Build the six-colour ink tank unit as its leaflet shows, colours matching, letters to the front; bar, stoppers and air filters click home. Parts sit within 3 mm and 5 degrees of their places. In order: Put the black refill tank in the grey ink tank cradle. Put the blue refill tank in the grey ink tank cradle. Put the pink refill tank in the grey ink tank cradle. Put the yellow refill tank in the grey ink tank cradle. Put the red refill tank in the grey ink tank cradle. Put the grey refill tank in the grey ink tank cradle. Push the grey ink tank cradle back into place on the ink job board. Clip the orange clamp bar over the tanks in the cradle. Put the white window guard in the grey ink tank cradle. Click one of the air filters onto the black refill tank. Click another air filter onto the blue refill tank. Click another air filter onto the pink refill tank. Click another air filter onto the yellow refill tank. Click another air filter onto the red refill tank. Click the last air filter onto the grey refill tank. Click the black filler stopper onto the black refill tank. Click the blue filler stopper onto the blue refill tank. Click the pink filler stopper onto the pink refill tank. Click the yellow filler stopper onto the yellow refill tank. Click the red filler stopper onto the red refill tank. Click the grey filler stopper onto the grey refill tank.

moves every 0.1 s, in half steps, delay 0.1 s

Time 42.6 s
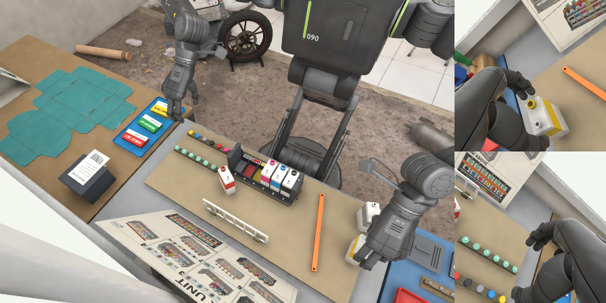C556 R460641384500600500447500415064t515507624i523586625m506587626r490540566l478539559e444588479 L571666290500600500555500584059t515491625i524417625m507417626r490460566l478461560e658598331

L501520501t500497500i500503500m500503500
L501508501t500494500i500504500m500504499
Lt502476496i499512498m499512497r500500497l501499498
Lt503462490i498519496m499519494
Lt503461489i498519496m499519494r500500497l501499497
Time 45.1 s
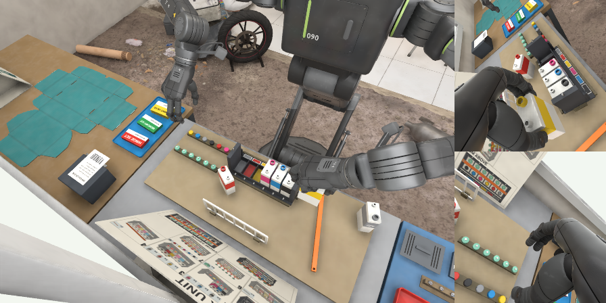C556 R460642384500600500447500415064t515507624i523586625m506587626r490540566l478539559e444587479 L540643321500600500581500441049t515487624i523423625m506423626r490457556l478458551e632596322

L452498551500574500500t501482498i499508499e394500497
L452496551499574501500i499508499m500508498e397502505
L454498553500574500500e391502514
L454496553500576500500t501483498e386498522
L452500551500576500500e383498531
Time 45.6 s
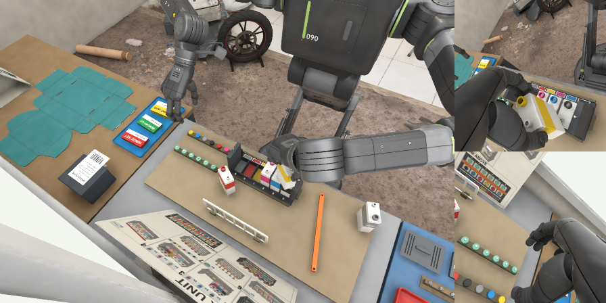C556 R460641384500600500447500415064t515507624i523586625m506587626r490540566l478539559e444587479 L527643334500600500525500403049t515487624i524423625m506423625r490457556l478458551e604597322

L454498550500574500500e390496540
L454496550500574500500t500484498m500507498e390494549
L461498543499564501500e407494549
L471504536499552501500e424498543
L483506523500532500500
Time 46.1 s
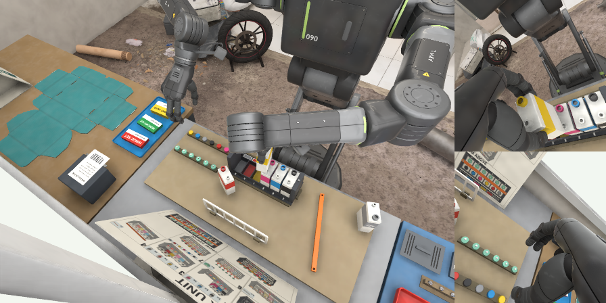C556 R459642384500600500447500415064t515507624i523586625m506587626r490540566l478539559e444588479 L514643347500600500460500408049t515487624i524423625m506423625r490457556l478458551e576596333

L496512510500514500500
L501506501
hold
hold
hold
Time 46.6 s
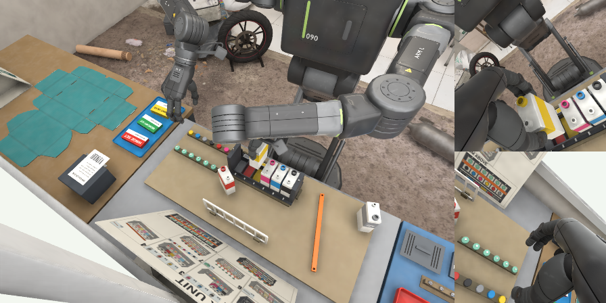C556 R460641384500600500447500415064t515507624i523586625m506587626r490540566l478539559e444587479 L511645350500600500446500416049t514487624i524423625m507423625r490457556l478458551e570596336

L501498501
hold
L504506501
L507518504t502484498
L507536504501498499500
